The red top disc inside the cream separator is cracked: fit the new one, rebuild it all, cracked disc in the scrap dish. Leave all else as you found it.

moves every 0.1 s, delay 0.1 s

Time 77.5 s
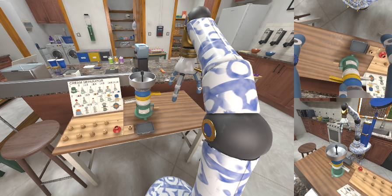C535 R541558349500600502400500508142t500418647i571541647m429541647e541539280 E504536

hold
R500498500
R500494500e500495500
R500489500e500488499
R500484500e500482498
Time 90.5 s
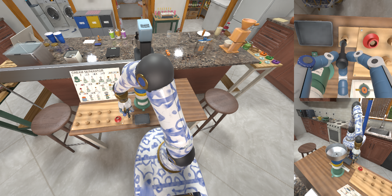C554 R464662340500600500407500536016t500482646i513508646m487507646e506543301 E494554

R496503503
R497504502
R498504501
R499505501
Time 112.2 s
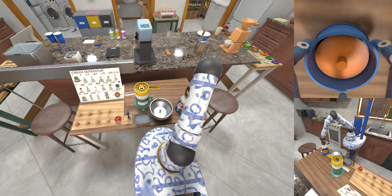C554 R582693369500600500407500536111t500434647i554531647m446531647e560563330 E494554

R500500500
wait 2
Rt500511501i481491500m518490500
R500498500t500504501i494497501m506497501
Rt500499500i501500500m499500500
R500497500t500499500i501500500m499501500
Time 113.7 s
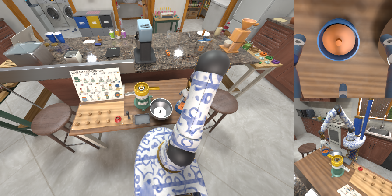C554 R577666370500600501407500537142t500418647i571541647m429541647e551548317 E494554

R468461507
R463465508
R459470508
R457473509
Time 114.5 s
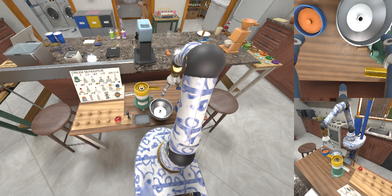C554 R541641377500600501407500537142t500418646i571541647m429541647e535539306 E494554

R451487510
R450489510
R450492510
R450494510
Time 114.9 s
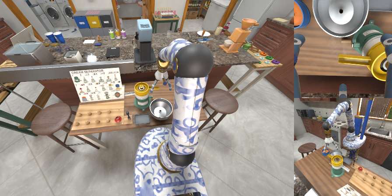C554 R520636381500600500407500537142t500418646i571541647m429541647e529540308 E494554

R450497510
R450500510500500500500
R453504510
R458508509
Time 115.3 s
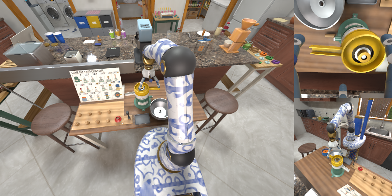C554 R499636385500600500407501537142t500418646i571541647m429541647e521545313 E494554

R470512506
R483513503
R493508501
hold
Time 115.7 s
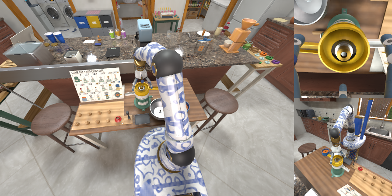C554 R490641387500600500407500537142t500418646i571541647m429541647e516548317 E494554

hold
hold
R500511500t500504501i498499500m502499500
R499522500t500509501i493496500m507496500
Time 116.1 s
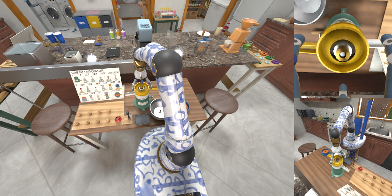C554 R490642387500600500407500537142t500419646i570541647m430541647e516549318 E494554

R499524500t500513500i490494499m510494499
R500520500i491495499m509495499
R500513499t500507499i491495499m509495499
R500507499t500505500i490494500m510494500
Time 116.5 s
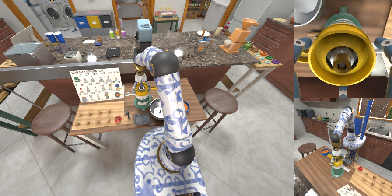C554 R489651387500600500407500537120t500432647i559534647m441534646e515551320 E494554

Rt500505500i496498500m505497500
Rt500493500i495497500m501500500
R500500500t500501501i492495501m509495501
Rt500509502i483490501m518489501
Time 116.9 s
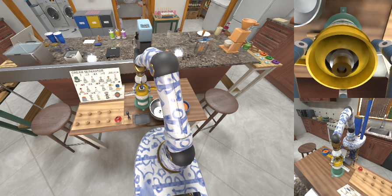C554 R489652387500600500407500537115t500430647i555531646m444532646e515551320 E494554

Rt500519502i476487499m526485499
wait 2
Rt500516501
R500498500
R500494500
R500487500
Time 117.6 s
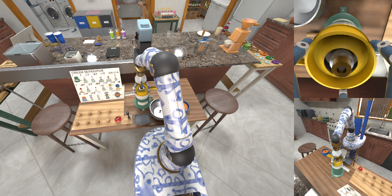C554 R489651387500600500407500537111t500433647i553530647m446532647e515551320 E494554

R500482500
R500475500
R500468501
R503465503
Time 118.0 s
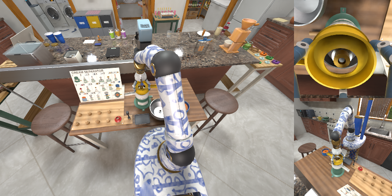C554 R489644387500600500407500537111t500433647i553530647m446532647e516549318 E494554

R508469506
R516477514
R525486523
R532497529e506512517
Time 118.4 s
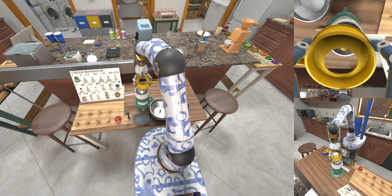C554 R493631390500600500407500537111t500433647i553530647m446532647e519547316 E494554

R536507531
R536517531
R535524530
R532530527
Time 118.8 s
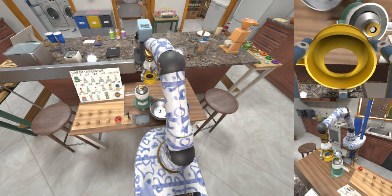C554 R509635404500600499407500536111t500433647i553530647m446532647e523557328 E494554

R528534524
R525538522
R523541520
R520544517
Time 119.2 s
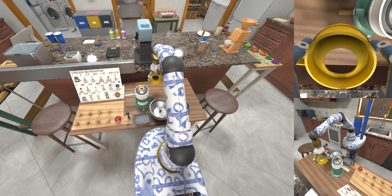C554 R521650415500600499407500536111t500433647i553530647m446532647e528569338 E494554

R516547514
R513549511
R510550508
R507548506
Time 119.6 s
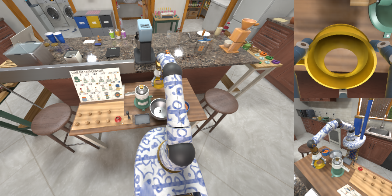C554 R528670421500600499407500536111t500433647i553530647m446532647e531583345 E494554

R504544504
R501537502
R500528500i476488499m525486499
R500517500
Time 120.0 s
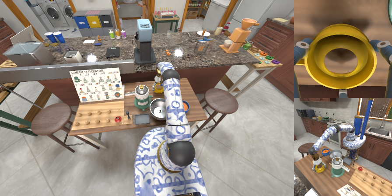C554 R530688422500600499407500536111t500433647i553530647m446532647e531593349 E494554

hold
hold
hold
hold
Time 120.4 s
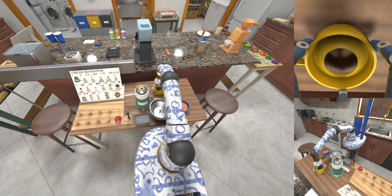C554 R530691423500600500407500537111t500433647i552530647m446532647e531594349 E494554

R500503499
R500507499
R500508499
R500506500
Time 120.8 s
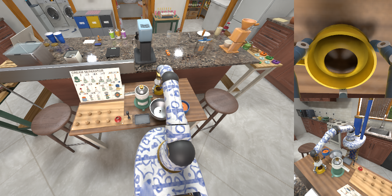C554 R530693422500600500407500537111t500433647i552530647m446532647e531595349 E494554

R500505500
R500504500
R500502500
hold
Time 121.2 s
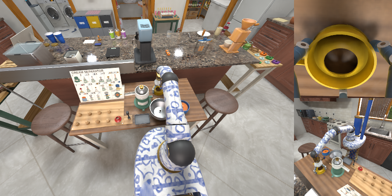C554 R530695422500600500407500537111t500432647i553530647m446532646e531596350 E494554

hold
Rt500508501i488494500m513493500
R500500500t500501500i500500501m500500501
R500499500t500499500i501500500m499500500
R500497500t500498500i501501500m499501500
R500490500t500498500i501501500m499501500
R500481500t500497500i502501500m498501500
R500468499t500494500i509505500m492504500
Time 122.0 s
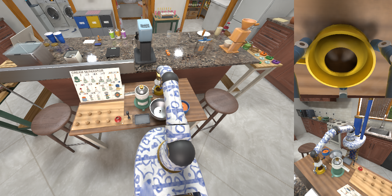C554 R530692422500600500407500537116t500430647i555532647m444533647e531593349 E494554

R500456500t500490500i513508500m488506500
R500449500t500490500i514508500m487507500
R498447499
R494446495
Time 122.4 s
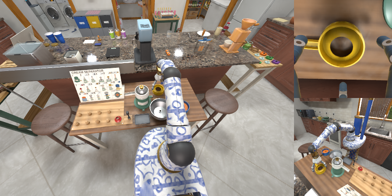C554 R530676422500600501407500537141t500420647i567539647m432539647e532584346 E494554

R489447490i501500500
R483451484t500501500
R477455480
R472460476e485468476
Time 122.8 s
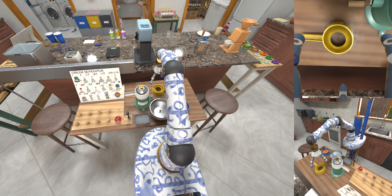C554 R524651417500600501407500537142t500418647i571541647m429541647e529567337 E494554

R468464472e484470474
R465470469e485472473
R463476467
R461484465
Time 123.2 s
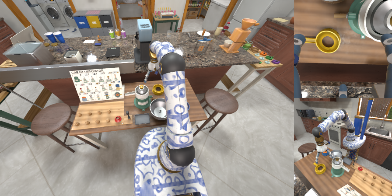C554 R510637405500600501407500537142t500418647i571541647m429541647e522554325 E494554

R460492465
R463503468
R469513473
R480525482
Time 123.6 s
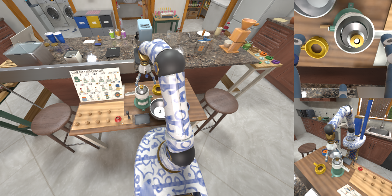C554 R494635390500600501407500537142t500418647i571541647m429541647e517548317 E494554

R491532491
R497531497
R500524499
R500513500
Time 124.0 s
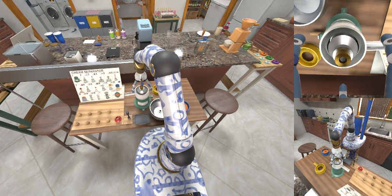C554 R490648387500600500407500537142t500418647i571541647m429541647e515550319 E494554

hold
hold
hold
R500511500t500505500i495498500m505497500
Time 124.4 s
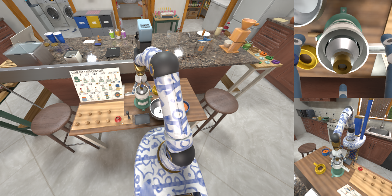C554 R490650387500600500407500537142t500418647i571541647m429541647e515551319 E494554

R500523500t500511500i490495500m510494500
R500525501t500511500m510494500
R500520500t500509499i492495499m509495499
R500513500t500506499i492495499m509495499
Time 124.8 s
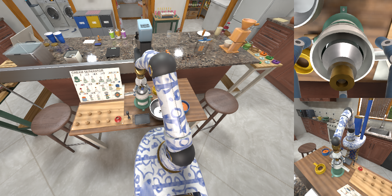C554 R489659387500600500407500537123t500430647i561535647m440535647e514554323 E494554

R500507500t500506500i491495500m509494500
R500503500t500506500i496498500m504497500
Rt500496500
Rt500502501i490494501m511494501
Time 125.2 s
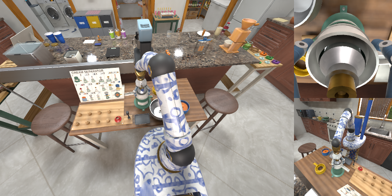C554 R489661387500600500407500537113t500434646i556532647m445532646e513555324 E494554

Rt500510502i481489500m520488500
Rt500517502i475486499m525485499
hold
R500499500
R500496500
R500491500i477488499
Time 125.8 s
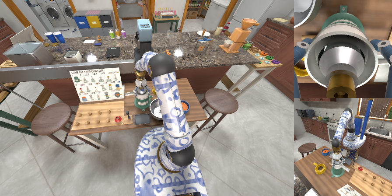C554 R489661387500600500407500537111t500433647i554530647m446530646e513555323 E494554

R500484500m525487499
R500478500
R500468500
R500460500
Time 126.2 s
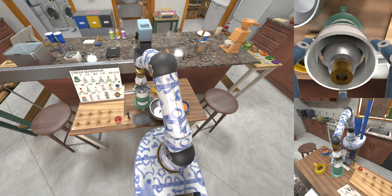C554 R489651387500600500407500537111t500433647i554530647m446531646e515551320 E494554

R500455500
R501455501
R505462505
R511471511
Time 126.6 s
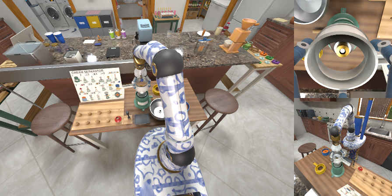C554 R490633388500600500407500537111t500433647i554530647m446531646e517547315 E494554

R522483520
R532492527
R537503531
R537513532
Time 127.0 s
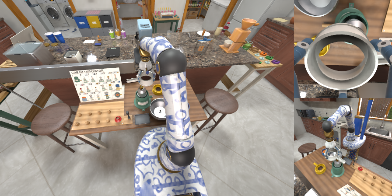C554 R500628396500600500407500537111t500433647i554530647m446531646e520549319 E494554

R536521532
R535526530
R532531527
R529535525
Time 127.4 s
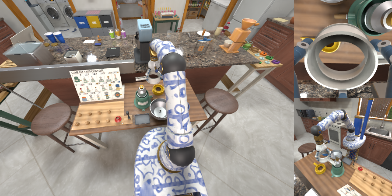C554 R517640411500600499407500536111t500433647i554530647m446531646e526561333 E494554

R525540522
R522543519
R518546516
R514548512
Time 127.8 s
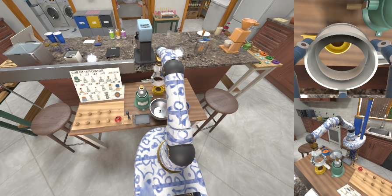C554 R527658420500600499407500536111t500433647i554530647m446531646e531575342 E494554

R510547508
R506543505
R502533502e498517507
R500523501e497511504
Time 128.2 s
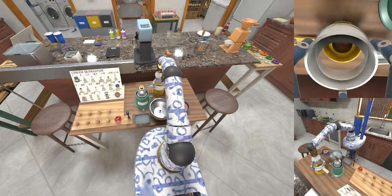C554 R530676422500600499407500537111t500433647i554530647m446531646e532586347 E494554

R499511500e498505502
R500503500e499501500
hold
hold
R499504500
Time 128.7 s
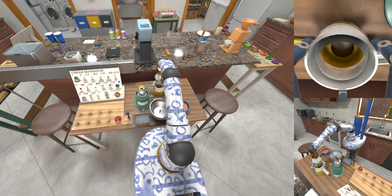C554 R530679423500600500407500537111t500433647i554530647m446531646e531587347 E494554

R499508500
R499510500
R499508500
R500506500
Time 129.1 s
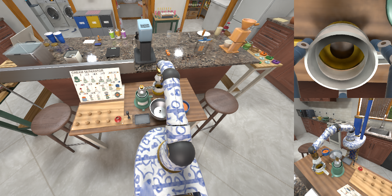C554 R530683423500600500407500537111t500433647i554530647m446531646e531589348 E494554

R500505500
hold
Ri476489499m524487499
hold
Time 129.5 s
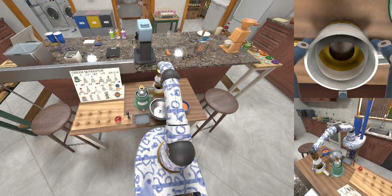C554 R530684423500600500407500536112t500433647i554531647m445531646e531590348 E494554

hold
Rt500508501i488494501m512493501
R500499500t500499500i500499500m501500500
Ri501500500m499500500
R500497500t500498500i501501500m499501500
R500491500t500498500i501501500m499501500
R500484500t500498500i502501500m498501500
R500478500t500493500i508505500m492505500
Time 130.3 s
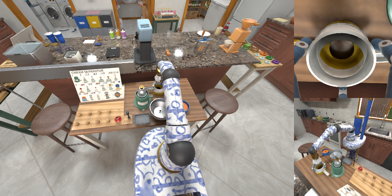C554 R530680423500600500407500537117t500430647i556532647m444532646e531588347 E494554

R500476500i509506500m490506500
R500484500
Rt500499500m497502500
hold
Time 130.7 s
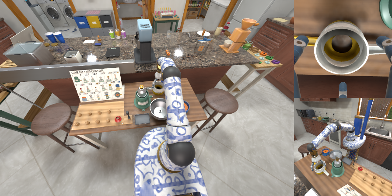C554 R530674423500600500407500537135t500423647i565537647m434538646e531585346 E494554

Rt500501499
R500498499t500506499i498499500m503498500
R500492499500504500500t500511500i493496500m508496500
R499483499500510500500t500512500i490494500m511494500
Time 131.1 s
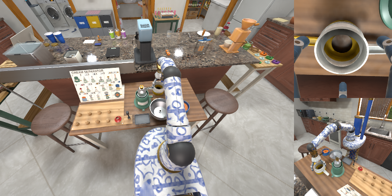C554 R530673423500600500407500537131t500427646i564537647m436537647e531584346 E494554

R497471497500521500500t500509500i490495500m510494500
R494463494500532500500t500505500i490495500m510494500
R489460490500541500500t500504500i490494500m511494500
R485461487500547500500t500504500i490494500m511494500
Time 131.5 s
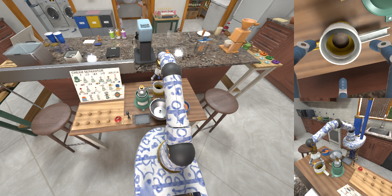C554 R528660421500600501427499568104t500438647i552530647m449530647e529578343 E494554

R483466485499550500500t500506500i490494500m511494500
R482471484499550500500t500508500i490494500m510494500
R481475483499550499500t500509500i490494500m510494500
R480478482499551499500t500509500i491495500m504497500
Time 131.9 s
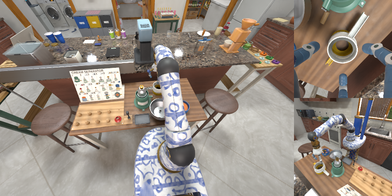C554 R519645413500600501501499600078t500447647i539522647m463522647e520565334 E494554

R480481482500551500500t500508500i495498500m504497500
R480483482500550500500t500511500i497498500m503498500
R479486481499550500500t500502499i496498499m505498499e478489482
R479488481499551499500t500507499i489493497m512494497
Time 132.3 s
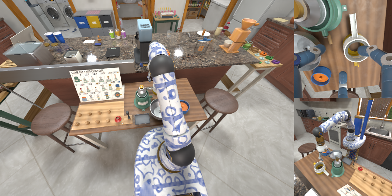C554 R510638405499600501569500572063t500458647i533519647m467519646e512558326 E494554

R479490481500551499500t500503500i499500500m501500500
R480492481500550499500t500506499i496498499m504497499
R481493482500550500500t500502500i505503501m494503501
R480496483500551500500m496502501
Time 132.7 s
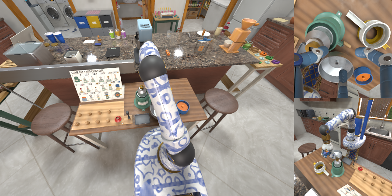C554 R502635397500600501600500505053t500462646i529517646m471516645e504554318 E494554

R480498483500551500500t500500501
R481500483500550499500
R483503484500550499500
R485506486500550500500
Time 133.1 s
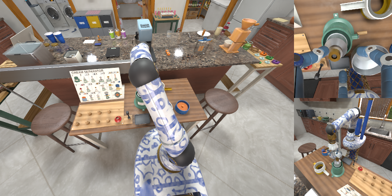C554 R493635390500600501576501435059t500462647i532519646m468519647e496553311 E494554

R489510490500546500500
R493513493500538500500
R496509497499523500500
hold
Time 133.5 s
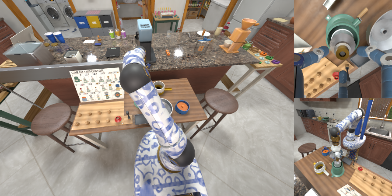C554 R490639387499600501534501406059t500462647i532519646m468519647e492554309 E494554

R501500500500501500500
hold
hold
R500509500t500503500i498499500m502499500
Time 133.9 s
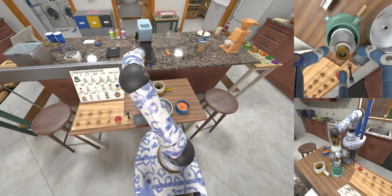C554 R490639387499600500531500405059t500462647i532519646m468519647e491555309 E494554

R500517499t500508500i493496500m507496500
R501517499t500512500i490494500m510494500
R501511499t500512500i490494500m510494500
R500505499t500512500i490494500m510494500
